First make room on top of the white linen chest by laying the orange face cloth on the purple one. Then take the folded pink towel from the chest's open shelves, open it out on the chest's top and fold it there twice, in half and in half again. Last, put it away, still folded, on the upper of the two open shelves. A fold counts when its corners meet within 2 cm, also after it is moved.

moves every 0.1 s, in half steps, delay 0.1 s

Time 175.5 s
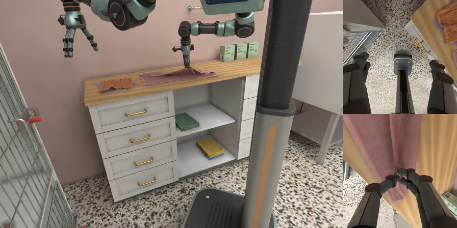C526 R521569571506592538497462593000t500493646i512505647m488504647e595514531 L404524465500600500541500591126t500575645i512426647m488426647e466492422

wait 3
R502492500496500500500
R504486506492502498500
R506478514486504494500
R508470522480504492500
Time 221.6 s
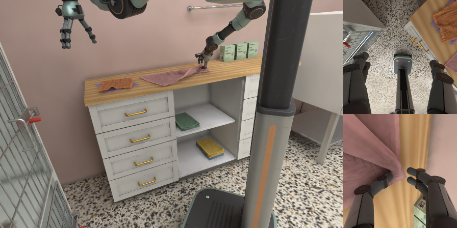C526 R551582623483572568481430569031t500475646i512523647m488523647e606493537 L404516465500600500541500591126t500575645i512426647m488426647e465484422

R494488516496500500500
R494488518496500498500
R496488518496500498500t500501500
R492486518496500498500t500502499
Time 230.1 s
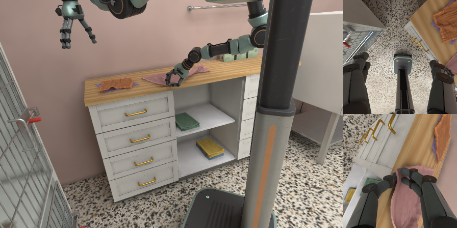C526 R492586531438572532440430539001t500491645i512508647m488509647e599522483 L404516465500600500541500591126t500575645i512426647m488426647e466484422

Rt500505500i500494499m500494499
Rt500506499i500493499m500493499
Rt500508497i500492497m500492497
Rt500520489i500483491m500483491
R502496498t500530481i500475486m500475486
R500492500498500498500t500532479i500473485m500474485
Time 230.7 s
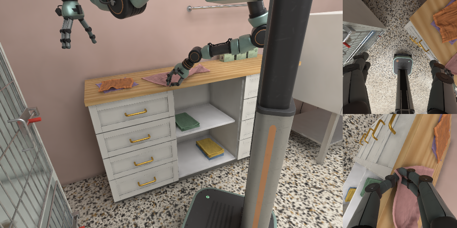C526 R492586531438572532440430539000t500493646i512505648m488505647e599522483 L404516465500600500541500591126t500575645i512426647m488426647e466484422

R496486502496500498500i500474485
R490476506494502496500
R486468510494504494500
R486470510494502494500
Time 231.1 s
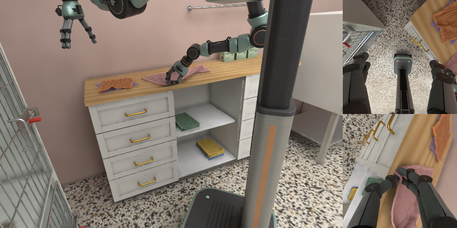C526 R490582532441575530438434542000t500493646i512504647m488505647e598523486 L404516465500600500541500591126t500575645i512426647m488426647e466484422

R492482506496502496500
hold
R502496498
hold
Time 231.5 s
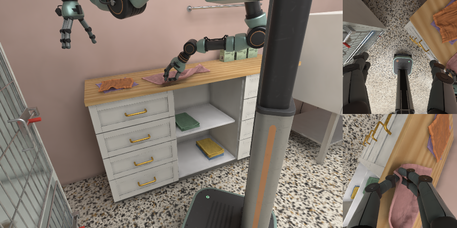C526 R489580534442576529437436544000t500493646i512504647m488505647e596523488 L404516465500600500541500591126t500575645i512426647m488426647e466484422

hold
R494492502500502500500
R484482510498506500500
R468470521496512500500
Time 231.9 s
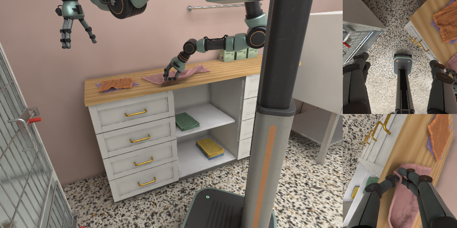C526 R487577535443577530439436546000t500493646i512504647m488505647e595524489 L404516465500600500541500591126t500575645i512426647m488426647e466484422

R453462535496518500500
R439460547496524498500
R435468555496526498500
R431474564498526500500
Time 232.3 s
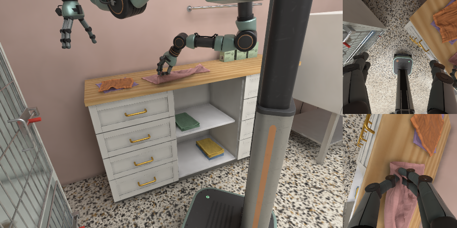C526 R475571545449578536446438557000t500493646i512504647m488505647e579527494 L404516465500600500541500591126t500575645i512426647m488426647e466484422

R434482567502524500500
R441488565504522500500
R451494557504518502500
R459502553504516502500
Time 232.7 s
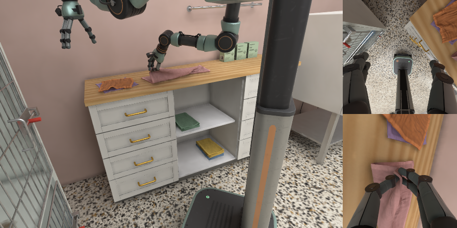C526 R462569559455577545456437564000t500493646i512504647m488505647e561527500 L404516465500600500541500591126t500575645i512426647m488426647e466484422

R465512547504512502500
R467522545504510502500
R471524541504510502500
R479520532504508502500
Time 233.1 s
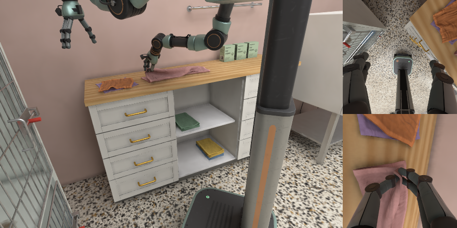C526 R454573570459576551462435566000t500493646i512504647m488505647e550524504 L404516465500600500541500591126t500575645i512426647m488426647e466484422

R488512520
R496504508502502500500
hold
hold
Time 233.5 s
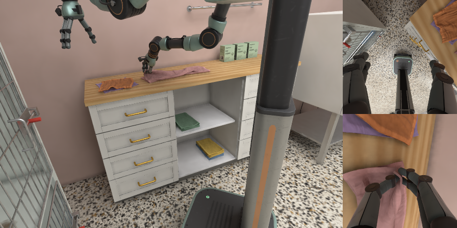C526 R453575573460575553464434566000t500493646i512504647m488505647e547523505 L404516465500600500541500591126t500575645i512426647m488426647e466484422

hold
R500498498
R498500500
R494506508504498500500
R490514516508498500500
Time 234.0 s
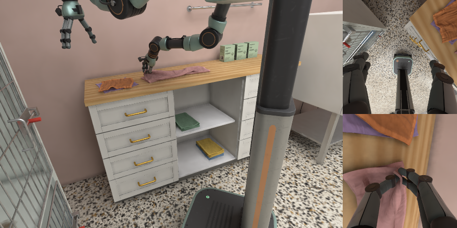C526 R452576573459575553464434566000t500493646i512504647m488505647e546522506 L404516465500600500541500591126t500575645i512426647m488426647e466484422

R486520522510498500500
R483522524510496500500
R484520520510496502500
R488514516508498502500
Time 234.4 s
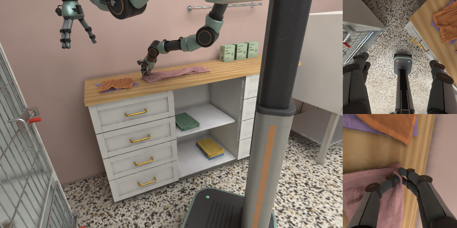C526 R448581579458570557462429559000t500493646i512504647m488505647e541520507 L404516465500600500541500591126t500575645i512426647m488426647e466484422

R496506506
R500498500502500500500
hold
hold
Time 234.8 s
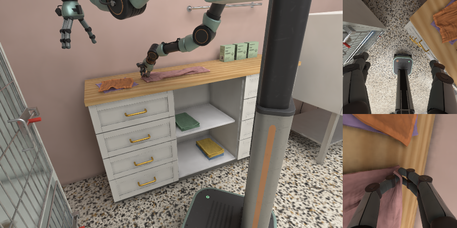C526 R447582580457569559462428558000t500493646i512504647m488505647e539519508 L404516465500600500541500591126t500575645i512426647m488426647e466484422

hold
Rt500528482i500477487m500477487
Rt500512491i500492493m500492493
Rt500492498i500511498m500510498
Rt500483500i500518500m500518500
Rt500481502i500520501m500519501
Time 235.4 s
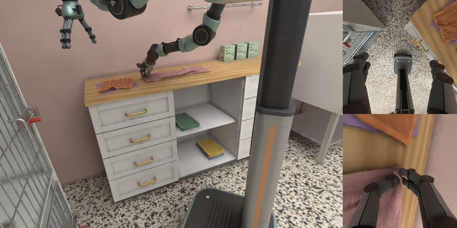C526 R447582580457569559462428558001t500490644i512509645m488509645e539519508 L404516465500600500541500591126t500575645i512426647m488426647e466484422

Rt500488501i500512501m500512501
Ri500504500m500504500
hold
Rt500497501
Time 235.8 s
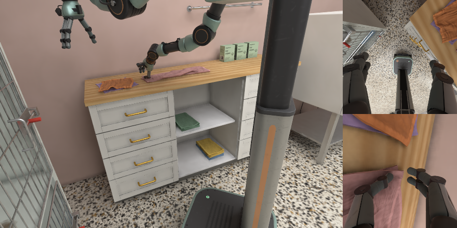C526 R447582580457569559462427558030t500477645i512524646m488524647e539519508 L404516465500600500541500591126t500575645i512426647m488426647e466484422

hold
R502496500t500497501
R498494506498500500500
R494492512498500498500t500497501
R492488514496500498500t500497501
R492488514
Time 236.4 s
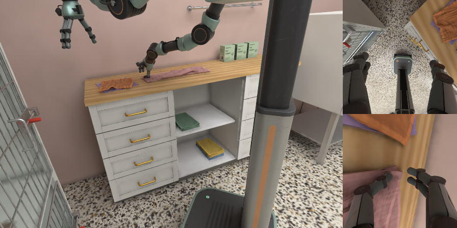C526 R446581582458570557462429559032t500474646i512524646m488524647e537518510 L404516465500600500541500591126t500575645i512426647m488426647e466484422

R492486516496500500500
R490486518496500498500t500501500
R490486520494498498500
R490482518492498498500t500502499
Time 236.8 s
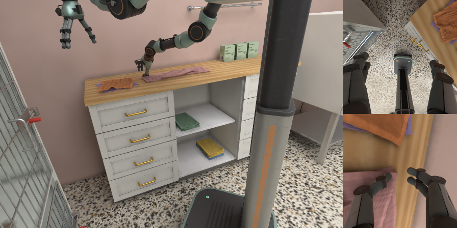C526 R443579586459573554461432561032t500474646i512524646m488524647e533514514 L404516465500600500541500591126t500575645i512426647m488426647e466484422

R496476512488500496500
R502468504484500492500
R510460496478502488500
R518454486472504485500
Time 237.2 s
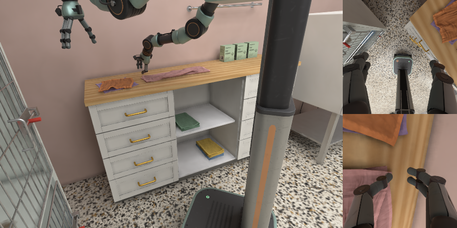C526 R443574588464581545457442569031t500476645i512524646m488524647e531510518 L404516465500600500541500591126t500575645i512426647m488426647e466484422

R527454475470504483500
R533458467470506483500
R535462461474506483500
R535470463478506486500
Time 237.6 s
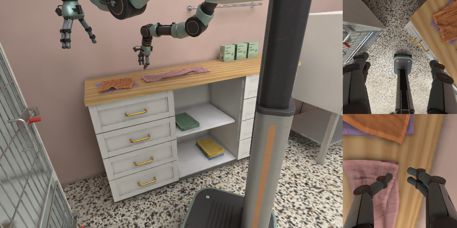C526 R450565581475593528454463581031t500476645i512524646m488524647e532509521 L404516465500600500541500591126t500575645i512426647m488426647e466484422

R527478471486504490500
R516486482492502494500
hold
R502498496
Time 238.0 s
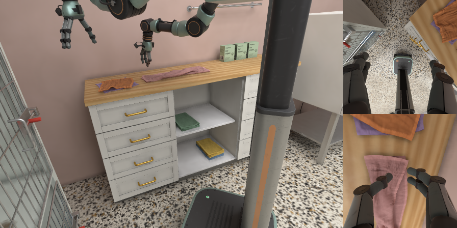C526 R454563578481596522454471584031t500476645i512524646m488524647e533509522 L404516465500600500541500591126t500575645i512426647m488426647e466484422

hold
hold
R498500508502500502500
R493506524506500502500
R487520544512498504500
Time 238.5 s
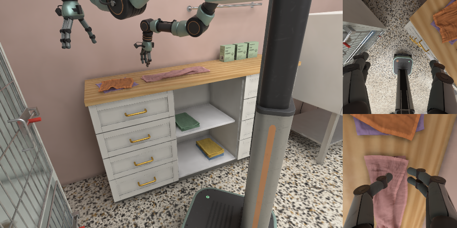C526 R453564580480595524454470584031t500476645i512524646m488524647e532508522 L404516465500600500541500591126t500575645i512426647m488426647e466484422

R483536558518496506500
R485548552520496508500
R489554538520498508500
R496546516516500508500
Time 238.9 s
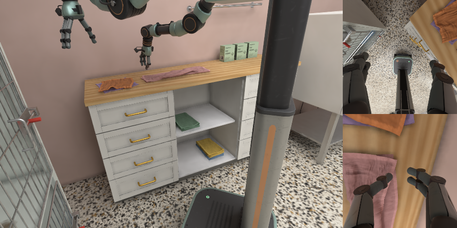C526 R449572591475591533454459579031t500476645i512524646m488524647e527504524 L404516465500600500541500591126t500575645i512426647m488426647e466484422

R500536500512500510500
R504528494508498510500
R504526492506498508500
R496516486
